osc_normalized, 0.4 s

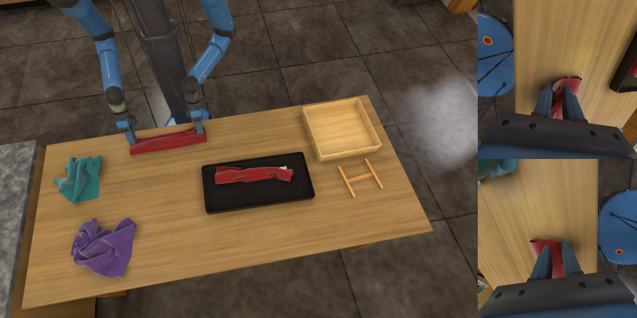R 300 -204 26, 42 -1 -91, -91 0 -42, 24. L 307 114 25, 42 0 -91, 91 -1 42, 24. Base. Camera 1028 191 1121, -44 6 -90, 18 98 -2

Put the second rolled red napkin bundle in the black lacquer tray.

[-0.016, -0.003, 0.001, 0.010, 0.082, 0.002, 0.50, -0.021, 0.001, -0.001, 0.007, 0.082, 0.000, 0.50, 0.000, 0.000, 0.000]
